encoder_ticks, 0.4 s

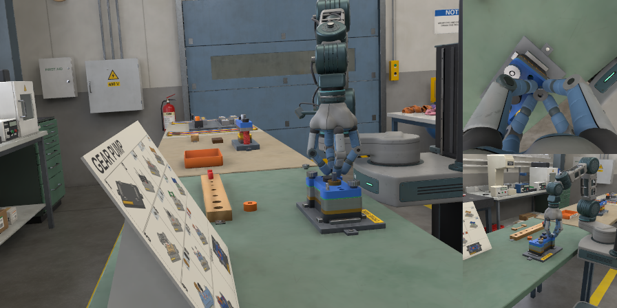R joints 27 -97 1 122 -1 57 -105, 309 208 953, -1 0 -100, -100 7 1, 20, tips 0 -19 156, 20 0 157, 0 20 158, -19 0 157. Torso joints 567. Base. Camera 656 1271 1177, -9 -98 -16, -99 10 -6
2350,950,2059,3437,2040,2698,851,20,0,-19,156,20,0,157,0,20,158,-19,0,157,567,0,0,2048

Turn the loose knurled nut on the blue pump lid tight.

2390,910,2087,3405,2046,2702,1484,5,0,-11,153,5,0,149,0,3,150,-4,0,149,568,0,0,2048
